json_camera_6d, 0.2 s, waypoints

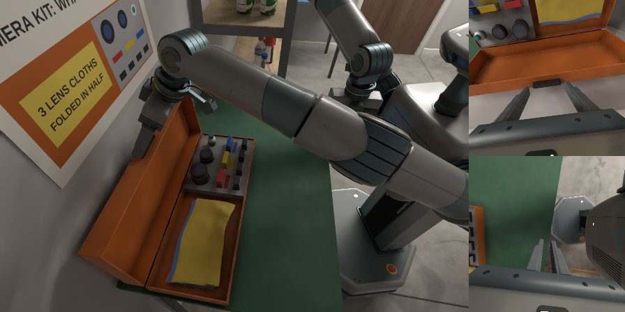R 327 -59 770, 2 65 76, 99 12 -12, 19. L -214 -47 596, -51 49 71, -17 75 -64, 92. Base. Camera 1503, -2 -65 -76
{"right": {"position": [0.327, -0.059, 0.770], "rotation": [0.169, -0.754, 0.635, 0.985, 0.117, -0.124], "gripper": 0.019}, "left": {"position": [-0.214, -0.047, 0.596], "rotation": [0.846, 0.442, 0.297, -0.168, 0.751, -0.639], "gripper": 0.092}, "base": [0.000, 0.000, 0.000]}

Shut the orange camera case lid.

{"right": {"position": [0.327, -0.059, 0.770], "rotation": [0.169, -0.754, 0.634, 0.985, 0.117, -0.124], "gripper": 0.019}, "left": {"position": [-0.217, -0.043, 0.602], "rotation": [0.845, 0.443, 0.298, -0.169, 0.751, -0.638], "gripper": 0.092}, "base": [0.000, 0.000, 0.000]}
